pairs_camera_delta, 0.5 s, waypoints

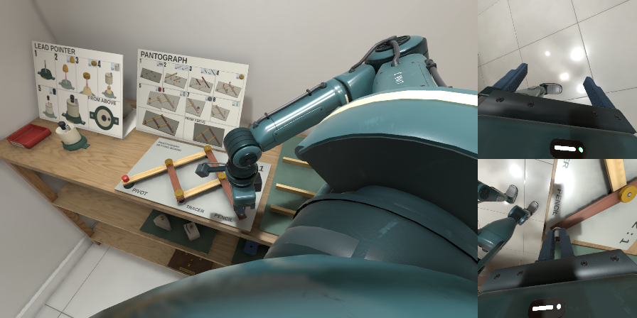R 4 122 584, -1 69 73, -14 -72 68, 12. L -297 719 528, -8 97 21, -65 -21 73, 110. Base. Head -48 46. Camera 1425, 0 -69 -72

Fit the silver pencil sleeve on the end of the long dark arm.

R: position x=+0 y=+5 z=+5 rotation rx=-0.2 ry=-0.2 rz=+0.2 grip=-12 | L: position x=+0 y=+0 z=+0 | base forward=+0 left=+0 turn_left=+0.0
